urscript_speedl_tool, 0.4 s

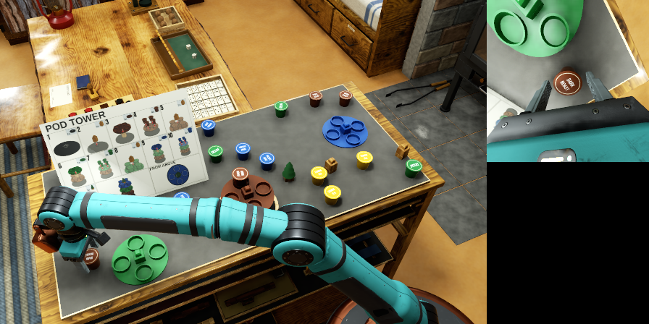R -441 1042 593, 0 100 0, -10 0 -99, 68. Camera 1097, -2 75 66, 100 2 0

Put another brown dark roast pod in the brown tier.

speedl(in_tool([0.000, 0.000, 0.004, 0.00, 0.00, 0.00]), a=5)
rq_move(98)
